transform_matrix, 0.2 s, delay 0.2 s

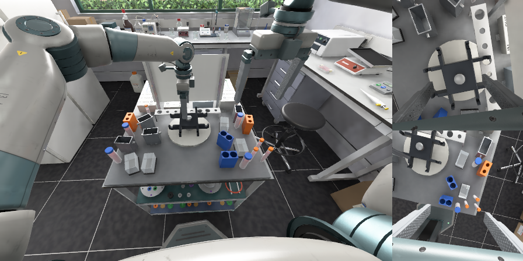R 456 -256 364, 0 0 -100, 0 -100 0, 128. L 660 -33 181, 0 1 -100, 99 -16 0, 116. Base. Camera 134 -13 600, 66 -9 -75, -14 -99 0
right matrix: 1.000 0.000 -0.002 0.456 0.000 -1.000 0.001 -0.256 -0.002 -0.001 -1.000 0.364; gripper: 0.128
left matrix: 0.156 0.988 -0.003 0.660 0.988 -0.156 0.009 -0.033 0.008 -0.004 -1.000 0.181; gripper: 0.116
base: 0.000 0.000 0.000

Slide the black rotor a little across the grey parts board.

right matrix: 1.000 0.000 -0.001 0.457 0.000 -1.000 0.000 -0.256 -0.001 0.000 -1.000 0.364
left matrix: 0.096 0.995 0.003 0.663 0.995 -0.096 0.000 -0.046 0.000 0.003 -1.000 0.147
